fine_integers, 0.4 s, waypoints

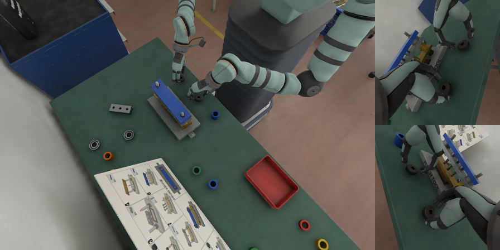R 438 -85 851, 0 0 -100, 87 49 0, 36, tips 13 14 105, 20 63 106, 6 62 105. L 436 43 851, 0 0 -100, -88 47 0, 36, tips 13 -14 105, 21 -63 105, 5 -63 105. Base. Camera 693 358 1560, -18 -31 -93, -80 60 -5
43758,-8486,85054,15928,27076,-31,3615,1282,1358,10471,2032,6289,10558,575,6176,10496,43615,4258,85131,16121,-26952,32,3623,1303,-1410,10454,2059,-6314,10542,523,-6272,10520,0,0,0

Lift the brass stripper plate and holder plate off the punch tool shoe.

45028,-9378,88776,17940,26805,2063,5878,1282,334,10470,2032,7503,10555,575,7510,10494,45543,6051,96847,16733,-25966,1164,5941,1304,-289,10454,1963,-7486,10551,523,-7524,10516,-5,-6,-4
